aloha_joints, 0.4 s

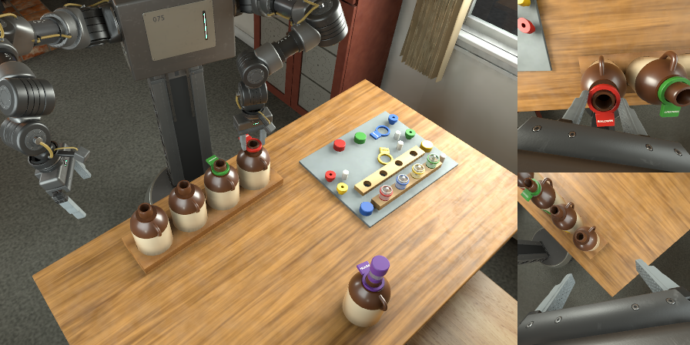R joints 127 39 -132 73 -70 42 -132, 602 -394 389, 6 25 -97, 97 -26 0, 110. L joints 105 15 -112 116 -67 5 9, 442 111 206, 0 0 -100, -1 -100 0, 54. Torso joints 760. Base. Camera 1370 -266 1234, -60 26 -76, 39 92 0
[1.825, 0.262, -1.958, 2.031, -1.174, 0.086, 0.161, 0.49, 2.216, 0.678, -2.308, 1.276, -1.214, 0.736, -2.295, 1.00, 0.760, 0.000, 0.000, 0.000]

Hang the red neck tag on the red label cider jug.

[1.799, 0.259, -1.970, 2.024, -1.168, 0.059, 0.156, 0.43, 2.216, 0.678, -2.308, 1.276, -1.214, 0.736, -2.296, 1.00, 0.760, 0.000, 0.000, 0.000]
